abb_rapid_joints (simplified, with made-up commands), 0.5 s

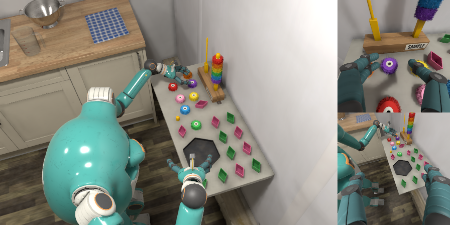R joints 61 66 -14 125 115 -71 74, 367 -80 360, 3 81 -58, 100 -5 -2, 126, tips 0 -75 146, 12 74 147, -12 74 147. L joints 9 28 52 99 -122 69 -127, 428 612 85, 85 3 -53, 3 -100 0, 64, tips 0 41 146, 12 -40 147, -12 -40 147. Torso joints 462. Base. Camera 319 -630 1349, -1 62 -78, 100 -7 -7
T_ROB_R: MoveAbsJ [61.5,65.8,-14.4,125.3,115.3,-70.8,74.3], v10, fine, tool0;
T_ROB_R: g_MoveTo 126.1;
T_ROB_R: Set_thumb [0.0,-74.9,145.6];
T_ROB_R: Set_index [11.5,73.6,146.7];
T_ROB_R: Set_middle [-11.5,73.6,146.7];
T_ROB_L: MoveAbsJ [8.7,28.0,52.0,98.8,-121.9,69.1,-127.5], v10, fine, tool0;
T_ROB_L: g_MoveTo 63.7;
T_ROB_L: Set_thumb [0.0,41.0,145.6];
T_ROB_L: Set_index [11.5,-39.8,146.7];
T_ROB_L: Set_middle [-11.5,-39.7,146.7];
Set_torso [462.5];
Set_base [0.0,0.0,0.0];

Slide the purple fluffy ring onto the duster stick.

T_ROB_L: MoveAbsJ [9.8,24.3,50.2,103.3,-134.4,66.8,-116.7], v40, fine, tool0;
T_ROB_L: g_MoveTo 64.3;
T_ROB_L: Set_thumb [0.0,41.3,145.6];
T_ROB_L: Set_index [11.5,-39.4,146.7];
T_ROB_L: Set_middle [-11.5,-39.3,146.6];
Set_base [0.1,-0.1,0.0];
